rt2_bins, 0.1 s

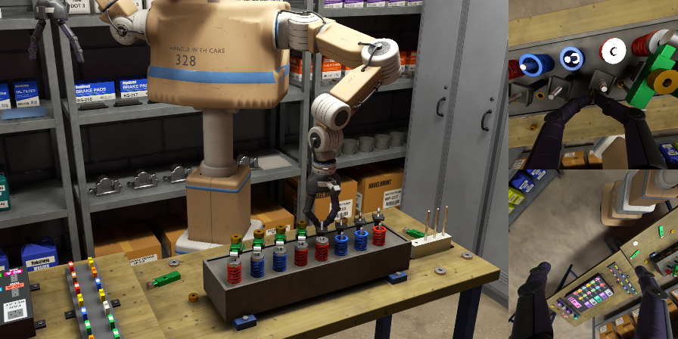R 311 -355 1362, 0 0 -100, 0 100 0, 126, tips 0 -74 146, 0 74 147. L 330 391 961, 0 0 -100, 54 -84 0, 2, tips 0 10 145, 0 -9 146. Base. Camera 1574 528 1582, -91 -23 -35, -25 97 0

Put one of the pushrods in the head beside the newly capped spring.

0 128 128 128 128 128 128 0 128 128 128 128 128 128 128 128 128 128 128 128 247 128 131 128 128 125 128 128 128 128
